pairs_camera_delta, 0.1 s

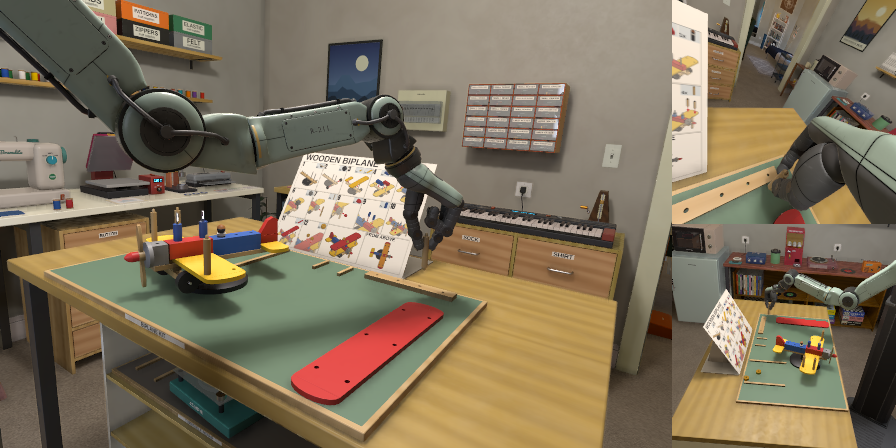R 176 35 822, -6 93 35, 99 2 11, 0, tips 19 42 148, 22 67 150, 8 54 76, -14 51 67. Base. Camera 332, 5 -97 -22

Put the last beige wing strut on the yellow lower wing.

position x=-35 y=-13 z=-11 rotation rx=-0.2 ry=+0.9 rz=+0.7 thumb thumb_x=+2 thumb_y=+11 thumb_z=-3 index index_x=+2 index_y=-10 index_z=-4 middle middle_x=+0 middle_y=-1 middle_z=+1 ring ring_x=+0 ring_y=-1 ring_z=+1 | base forward=+0 left=+0 turn_left=+0.0
